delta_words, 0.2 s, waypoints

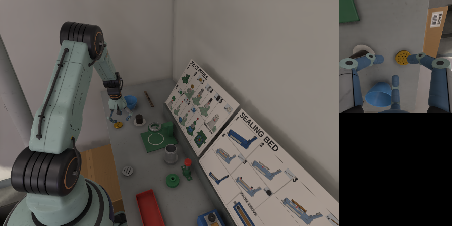R -268 749 801, 2 100 -1, -97 2 25, 56, tips 0 -36 138, 31 18 138, -32 18 138. Base. Camera 1571, 1 66 75, 100 -1 0

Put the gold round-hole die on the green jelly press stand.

R left 20 down 20 away 4 cw 1 tipleft 1 open 1t500499501i500500500m500500500 B500500500
